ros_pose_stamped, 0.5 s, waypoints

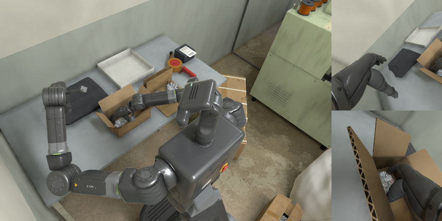R 542 -9 839, 0 0 -100, 75 66 0, 96, tips 15 -12 123, 24 106 124, 7 106 125, -10 40 63, -21 39 59. L 573 232 1207, 18 -9 -98, -92 34 -20, 96, tips 15 12 123, 21 -106 124, 4 -106 125, -13 -107 122, -28 -104 102. Base. Camera -232 426 2049, 44 -45 -78, -68 -74 5
right_pose: {position: {x: 0.5423, y: -0.0086, z: 0.8385}, orientation: {x: -0.411, y: -0.912, z: 0.000, w: 0.001}}
right_gripper: {position: 0.0960}
right_thumb: {thumb_x: 0.0151, thumb_y: -0.0122, thumb_z: 0.1230}
right_index: {index_x: 0.0237, index_y: 0.1063, index_z: 0.1240}
right_middle: {middle_x: 0.0066, middle_y: 0.1065, middle_z: 0.1252}
right_ring: {ring_x: -0.0100, ring_y: 0.0401, ring_z: 0.0635}
right_little: {little_x: -0.0213, little_y: 0.0391, little_z: 0.0588}
left_pose: {position: {x: 0.5726, y: 0.2318, z: 1.2067}, orientation: {x: -0.569, y: 0.816, z: -0.090, w: 0.048}}
left_gripper: {position: 0.0960}
left_thumb: {thumb_x: 0.0150, thumb_y: 0.0120, thumb_z: 0.1231}
left_index: {index_x: 0.0211, index_y: -0.1057, index_z: 0.1242}
left_middle: {middle_x: 0.0040, middle_y: -0.1062, middle_z: 0.1253}
left_ring: {ring_x: -0.0125, ring_y: -0.1069, ring_z: 0.1215}
left_little: {little_x: -0.0281, little_y: -0.1044, little_z: 0.1022}
base: {forward: 0.0000, left: 0.0000, turn_left: 0.000}

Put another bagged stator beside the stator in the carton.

right_pose: {position: {x: 0.5423, y: -0.0086, z: 0.8985}, orientation: {x: -0.411, y: -0.911, z: -0.002, w: 0.003}}
right_thumb: {thumb_x: 0.0149, thumb_y: -0.0129, thumb_z: 0.1230}
right_index: {index_x: 0.0237, index_y: 0.1062, index_z: 0.1240}
right_middle: {middle_x: 0.0067, middle_y: 0.1063, middle_z: 0.1252}
right_ring: {ring_x: -0.0100, ring_y: 0.0401, ring_z: 0.0655}
right_little: {little_x: -0.0210, little_y: 0.0391, little_z: 0.0591}
left_pose: {position: {x: 0.5729, y: 0.2316, z: 1.2065}, orientation: {x: -0.569, y: 0.816, z: -0.089, w: 0.047}}
base: {forward: -0.0001, left: 0.0007, turn_left: 0.000}
